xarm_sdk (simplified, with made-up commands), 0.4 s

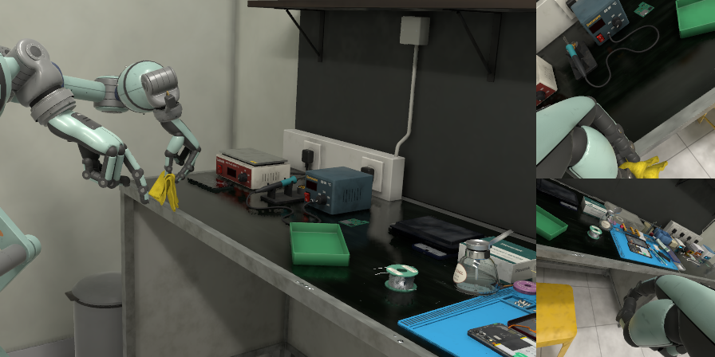R 489 -187 192, 1 0 -100, 100 9 1, 0, tips 33 78 94, 29 109 121, 5 40 64, -10 38 59. L 420 334 103, -25 -24 -94, -67 -66 34, 3, tips 10 -34 125, 23 -50 125, 6 -54 126, -10 -43 56. Camera 911 -1066 460, -18 95 -23, 98 20 4
right.set_servo_cartesian([488.5, -186.9, 192.3, 179.4, 0.1, 95.4])
right.set_gripper_position(0)
right.move_thumb(32.9, 78.0, 94.5)
right.move_index(28.7, 109.5, 121.4)
right.move_middle(5.4, 40.1, 63.9)
right.move_ring(-10.0, 37.5, 58.6)
left.set_servo_cartesian([420.3, 334.3, 103.0, 159.9, 0.3, -45.5])
left.set_gripper_position(28)
left.move_thumb(9.9, -34.0, 124.6)
left.move_index(23.3, -50.3, 125.3)
left.move_middle(6.5, -53.9, 125.8)
left.move_ring(-10.0, -43.2, 55.6)

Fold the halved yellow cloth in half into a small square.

right.set_servo_cartesian([488.4, -186.9, 192.3, 179.4, 0.1, 95.4])
right.move_thumb(32.9, 77.9, 94.4)
right.move_index(28.9, 109.2, 121.7)
right.move_middle(5.3, 39.9, 64.4)
right.move_ring(-10.0, 37.7, 58.8)
left.set_servo_cartesian([419.7, 333.0, 103.3, 159.6, 0.4, -45.0])
left.set_gripper_position(0)
left.move_thumb(16.7, -51.8, 119.4)
left.move_index(21.3, -42.9, 122.3)
left.move_middle(5.4, -45.0, 121.6)
left.move_ring(-10.0, -43.3, 55.6)
